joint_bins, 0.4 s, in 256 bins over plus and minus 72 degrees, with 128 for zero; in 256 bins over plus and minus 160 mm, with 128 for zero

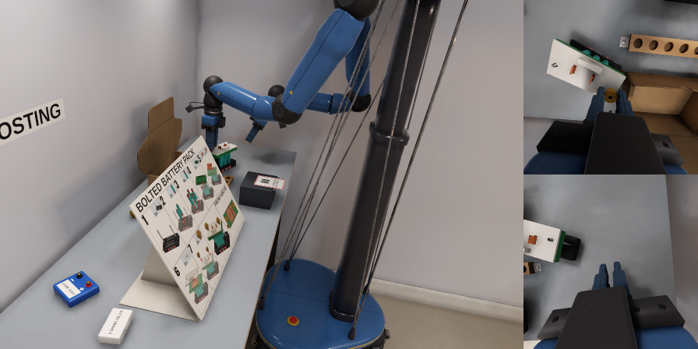R joints -3 -21 114 0 -68 0, 395 -200 93, 42 2 -91, 5 -100 0, 13. L joints -27 20 77 0 -97 -158, 504 -5 116, 0 0 -100, 9 100 0, 24. Torso joints 804. Base. Camera 119 1269 652, 13 -89 -44, -98 -19 10

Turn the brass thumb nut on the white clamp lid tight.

128 128 128 128 128 128 34 128 128 128 128 128 128 106 128 128 128 128
